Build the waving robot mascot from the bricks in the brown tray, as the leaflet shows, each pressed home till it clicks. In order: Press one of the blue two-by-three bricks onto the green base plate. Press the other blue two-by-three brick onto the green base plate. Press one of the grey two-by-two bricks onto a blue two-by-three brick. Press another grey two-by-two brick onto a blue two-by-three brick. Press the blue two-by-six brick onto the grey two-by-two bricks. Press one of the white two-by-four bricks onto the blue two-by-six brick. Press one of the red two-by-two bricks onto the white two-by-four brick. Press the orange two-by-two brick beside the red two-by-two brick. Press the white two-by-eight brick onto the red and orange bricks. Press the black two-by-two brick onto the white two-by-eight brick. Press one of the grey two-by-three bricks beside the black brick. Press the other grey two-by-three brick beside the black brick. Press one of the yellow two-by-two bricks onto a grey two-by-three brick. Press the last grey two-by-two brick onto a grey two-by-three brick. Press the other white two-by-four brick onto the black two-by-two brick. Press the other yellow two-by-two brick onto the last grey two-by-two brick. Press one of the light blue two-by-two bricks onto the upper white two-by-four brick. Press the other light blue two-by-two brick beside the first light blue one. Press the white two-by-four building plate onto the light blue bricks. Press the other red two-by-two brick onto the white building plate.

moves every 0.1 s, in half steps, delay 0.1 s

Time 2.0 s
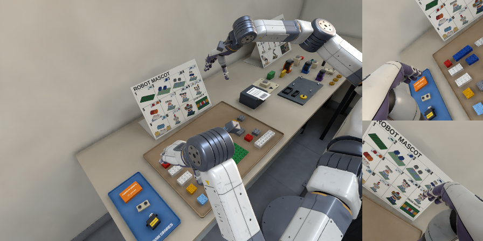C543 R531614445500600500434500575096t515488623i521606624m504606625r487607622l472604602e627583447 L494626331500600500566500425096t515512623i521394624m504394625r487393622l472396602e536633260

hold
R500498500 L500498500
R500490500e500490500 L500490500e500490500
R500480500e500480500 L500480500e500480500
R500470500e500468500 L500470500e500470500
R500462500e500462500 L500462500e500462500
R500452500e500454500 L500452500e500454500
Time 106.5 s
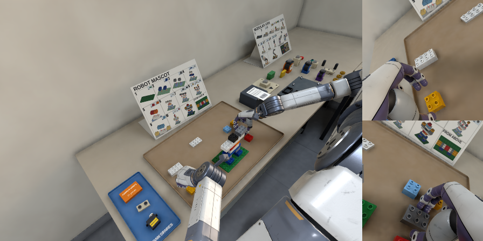C543 R565691429487598489435500576038t515520624i524573625m506573625r490540566l479539559e666618413 L496684350500600500572500430048t515485624i524422625m506422625r490460566l479461559e498614253

hold
hold
R500500500t500512500i500488500m500488500
R500502500
Rt500508500i500492500m500492500
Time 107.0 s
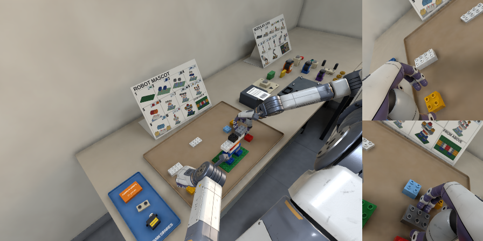C543 R564691429487598489435500576034t515522624i524571626m506572625r490540566l479539559e666618413 L496684350500600500572500430048t515485624i524422625m506422625r490460566l479461559e498614253

Rt501508497i499498498m500499498r500500499
Rt502520493i498494497m499495496r500500497l500500498
Rt503530489i498488495m499489494l501500497
R499492502i498486496r500500497
R499478502i498484495m500486494r500500497l501501497
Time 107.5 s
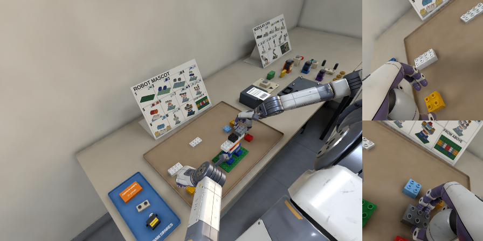C543 R565691429487598489435500576026t516527624i524568625m506568625r490540564l479539558e666618413 L496684350500600500572500430048t515485624i524422625m506422625r490460566l479461559e498614253

R497458501m500486495r500500497
R495440496500498500500r500500497l500500498
R482412490r500501497l500500498
R469390480e486474529
R453386466500498500500t502528490r500501497l500501498e465484528
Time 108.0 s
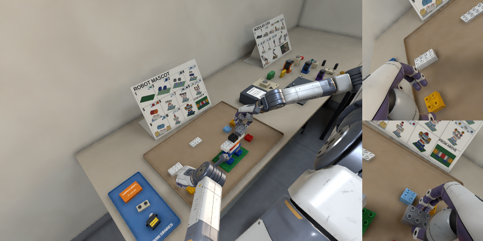C543 R563679428486598489435500576026t515527624i524567625m507568625r490540560l479539554e668614416 L496684350500600500572500430048t515485624i524422625m506422625r490460566l479461559e498614253

R443394452
R434406434498496499500
R432418423t503528490r500501499l500501499
R435434407
R439450396501498498500e400532484
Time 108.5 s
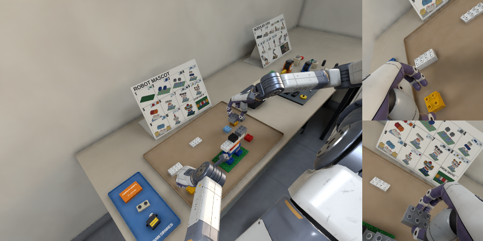C543 R549654416487598488433500574026t515527624i524567625m507568625r490541557l478541552e654615420 L496684350500600500572500430048t515485624i524422625m506422625r490460566l479461559e498614253

R445470385r500501499l500501499e402534472
R454492384500498500500e413536459
R468526398500498500500e443538452
R483552422500498500500
R493558455500498500500
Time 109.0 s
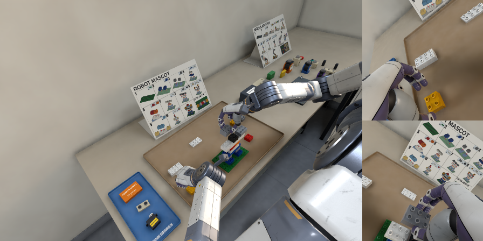C543 R536649389487598488432500574026t515527624i524567625m507568625r490542556l478542551e632624412 L496684350500600500572500430048t515485624i524422625m506422625r490460566l479461559e498614253

R498546480
R499528496
hold
hold
hold
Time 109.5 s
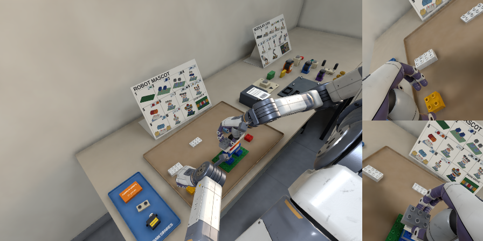C543 R535658383487599488432500573026t515527624i524567625m507568625r490542556l478542551e632627407 L496684350500600500572500430048t515485624i524422625m506422625r490460566l479461559e498614253

R498504499
R496508501500502500500
R497510501
R502508501
R503506497
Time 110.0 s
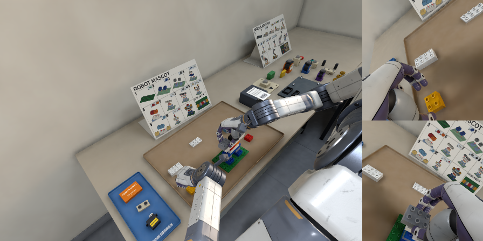C543 R535660383487599488432500574026t515527624i524567625m507568625r490542556l478542551e632628406 L496684350500600500572500430048t515485624i524422625m506422625r490460566l479461559e498614253

R502502494
R498502499
R497502503
R498502506
R502502505
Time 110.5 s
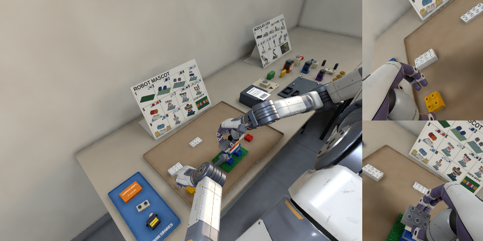C543 R535660383487598488432500574026t515527624i524567625m507568625r490542556l478542551e632628406 L496684350500600500572500430048t515485624i524422625m506422625r490460566l479461559e498614253

R504500499
R502502494
R499506496
R498512499
R499516502
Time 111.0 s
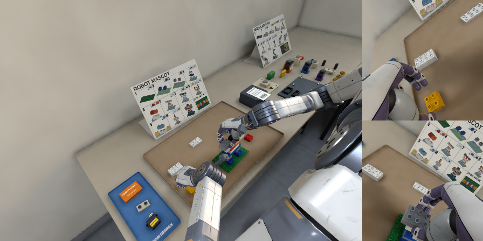C543 R535660383487598489432500574026t515527624i524567625m507568625r490542556l478542551e633628406 L496684350500600500572500430048t515485624i524422625m506422625r490460566l479461559e498614253

R499518502
R499516502
hold
hold
R499506502t502515496i499493498m499493498 L497530501t500488500i500512500m500512500
